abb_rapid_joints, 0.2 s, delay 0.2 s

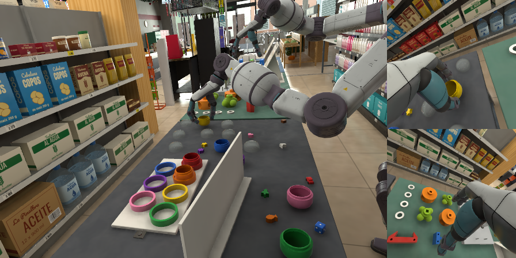R joints 104 22 -67 102 47 -98 67, 764 58 271, 0 0 -100, 100 0 0, 119, tips 21 -14 152, 30 130 154, 6 130 155. L joints 58 39 -20 94 16 -92 53, 807 444 45, 0 0 -100, -76 -65 0, 47, tips 22 -24 153, 30 -93 154, 5 -91 154. Torso joints 466. Base. Camera 179 1320 402, 58 -73 -35, -80 -58 -12
T_ROB_R: MoveAbsJ [103.7,21.9,-67.3,101.6,47.1,-98.1,67.3], vmax, fine, tool0;
T_ROB_R: g_MoveTo 119.0;
T_ROB_R: Set_thumb [21.3,-13.6,151.9];
T_ROB_R: Set_index [29.9,129.6,153.6];
T_ROB_R: Set_middle [5.8,130.2,154.5];
T_ROB_L: MoveAbsJ [58.2,38.8,-20.2,94.0,16.0,-91.8,53.1], vmax, fine, tool0;
T_ROB_L: g_MoveTo 47.3;
T_ROB_L: Set_thumb [21.6,-24.3,152.9];
T_ROB_L: Set_index [30.1,-92.7,154.3];
T_ROB_L: Set_middle [5.5,-91.3,154.4];
Set_torso [465.5];
Set_base [0.0,0.0,0.0];

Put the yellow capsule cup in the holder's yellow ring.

T_ROB_R: Set_thumb [21.2,-13.5,151.9];
T_ROB_L: MoveAbsJ [55.9,44.9,-14.7,97.0,22.5,-91.1,47.4], vmax, fine, tool0;
T_ROB_L: g_MoveTo 31.6;
T_ROB_L: Set_thumb [21.7,-33.7,151.9];
T_ROB_L: Set_index [29.6,-85.4,153.2];
T_ROB_L: Set_middle [5.8,-85.2,153.2];
Set_base [-0.1,0.0,0.0];
